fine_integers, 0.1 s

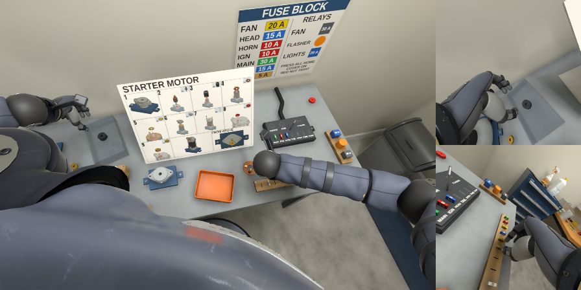R 404 -128 53, 6 -13 -99, 47 -87 14, 2, tips 15 35 125, 16 59 126, 7 44 74, -10 40 66, -21 39 59. L 278 573 160, 0 0 -100, -75 -66 0, 44, tips 15 -17 124, 23 -77 125, 6 -76 125, -10 -40 66, -21 -39 60. Base. Head 23 63. Camera 108 25 708, 42 18 -89, 39 -92 0
40383,-12764,5349,29080,7389,347,200,1480,3455,12461,1591,5904,12550,655,4405,7444,-954,4017,6638,-2145,3875,5947,27818,57322,16006,-28625,12913,-27,4409,1473,-1721,12404,2348,-7655,12518,584,-7606,12489,-978,-4038,6615,-2127,-3916,5978,0,0,0,3982,10994

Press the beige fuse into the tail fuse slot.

40376,-12740,5322,29220,7105,441,202,1486,3409,12497,1615,5888,12574,655,4401,7448,-956,4020,6653,-2104,3876,6027,27810,57315,16025,-28624,12913,-25,4426,1452,-1703,12402,2345,-7660,12516,581,-7526,12537,-982,-4042,6655,-2068,-3873,5985,14,0,3,3970,10985
